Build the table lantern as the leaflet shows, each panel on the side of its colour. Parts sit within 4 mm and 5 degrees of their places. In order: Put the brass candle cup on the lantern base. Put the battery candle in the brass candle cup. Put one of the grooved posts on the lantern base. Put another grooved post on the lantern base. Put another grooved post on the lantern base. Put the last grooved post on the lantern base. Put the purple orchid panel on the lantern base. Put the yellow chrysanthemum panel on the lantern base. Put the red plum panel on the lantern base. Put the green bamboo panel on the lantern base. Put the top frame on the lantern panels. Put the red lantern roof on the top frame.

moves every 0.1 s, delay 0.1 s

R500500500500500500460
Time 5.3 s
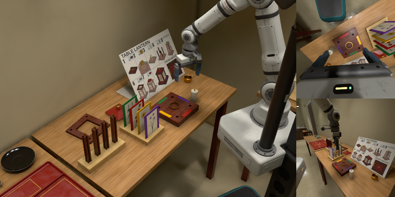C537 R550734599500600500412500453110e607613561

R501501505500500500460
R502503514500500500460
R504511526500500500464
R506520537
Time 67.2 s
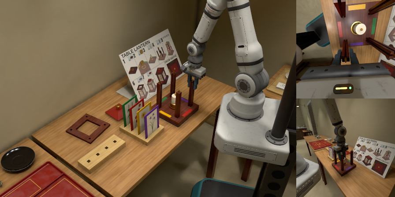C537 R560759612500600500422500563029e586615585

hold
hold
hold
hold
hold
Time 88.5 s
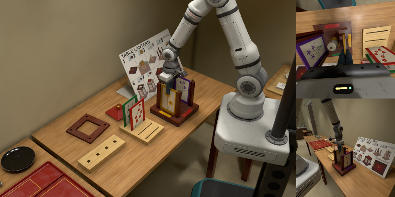C537 R529758599500600500437500423002e571619577

hold
hold
hold
hold
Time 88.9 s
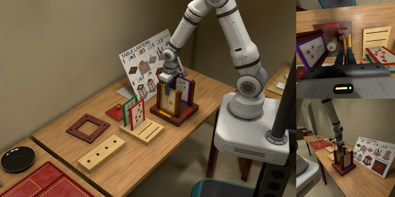C537 R529758599500600500437500422019e570619577

hold
hold
hold
R500489500
R500479500500500500503
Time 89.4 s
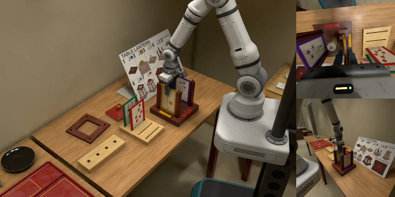C537 R529758599500600500437500422019e570619577

R499474498
R495475497500497500500
R486481493499488500500
R478489488499479500500
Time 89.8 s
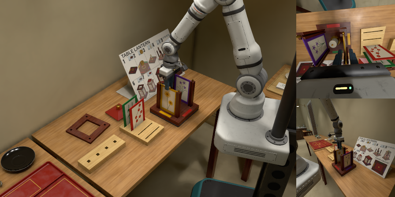C537 R528748598500600500439500421022e578615573

R472496485499471500500
R470499483499466501500
R470502483499464501500
R472503484499463500500
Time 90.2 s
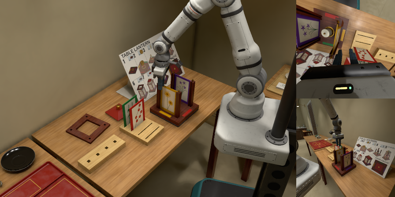C537 R517745592500600498475499403022e573616570

R472505485498463500500
R472505485498463500500
R472505484499463500500
R472505484499464500500
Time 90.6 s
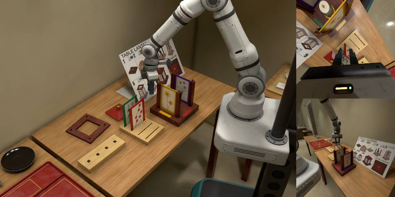C537 R505747585502600497530496405022e565620569

R472505484499467500500
R474505485499471500500
R480507488499479500500
R486509492499488500500
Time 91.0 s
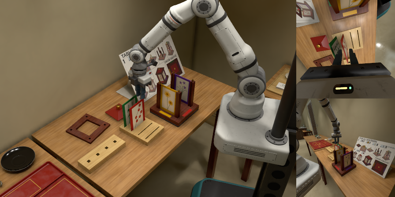C537 R493749579504600497572495431022e555626567

R493506496500495500500
hold
hold
hold
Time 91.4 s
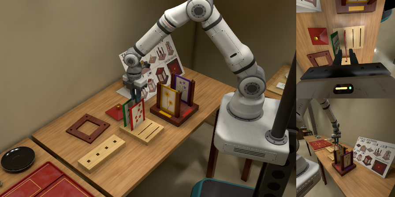C537 R489752576505600497580494440022e552628566

R501507500
R502515499
R502521499
R501523500
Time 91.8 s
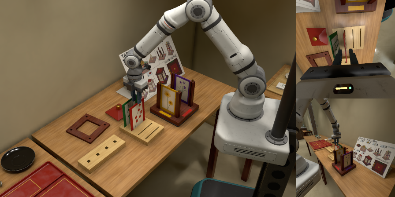C537 R490755576505600497579494439022e550630566

R501521500
R501515499
R501508499
hold
